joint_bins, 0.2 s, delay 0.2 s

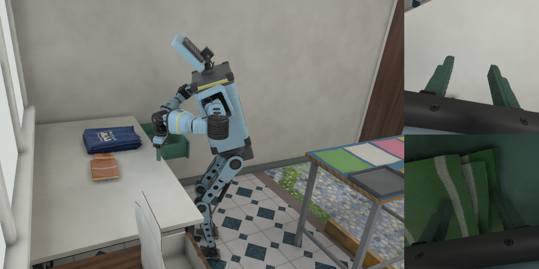R joints 70 52 -94 98 54 -63 33, 391 -312 677, 3 -7 -100, -42 91 -7, 60. L joints 82 98 -66 131 90 -85 24, 308 442 982, 1 1 -100, 17 99 1, 49. Torso joints 459. Base. Camera 144 1921 1769, -3 -91 -40, -100 0 6

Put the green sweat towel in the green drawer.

128 128 128 127 128 129 128 140 128 128 128 128 128 128 128 114 128 128 128 128
